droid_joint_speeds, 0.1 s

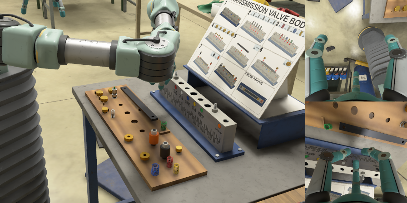R joints 81 60 -72 99 -137 125 129, 486 -373 124, 0 -1 -100, 69 72 0, 31, tips 0 -23 146, 21 12 146, -21 12 146. L joints 113 30 -88 105 -109 121 -54, 439 110 281, 0 0 -100, 0 -100 0, 142, tips 0 82 147, 71 -41 147, -71 -41 147. Torso joints 376. Base. Camera -411 -1007 644, 71 52 -48, 61 -79 4

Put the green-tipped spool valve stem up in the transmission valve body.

[-0.08, -0.34, 0.00, 0.36, -0.05, 0.02, 0.27, 0.78, 0.000, 0.000, 0.000, 0.000, 0.000, 0.000, 0.000, 0.000, 0.000, 0.00, 0.00, 0.00, 0.00, 0.00, 0.00, 0.00, 0.00, 0.000, 0.000, 0.000, 0.000, 0.000, 0.000, 0.000, 0.000, 0.000, 0.000, 0.000, 0.000, 0.00]
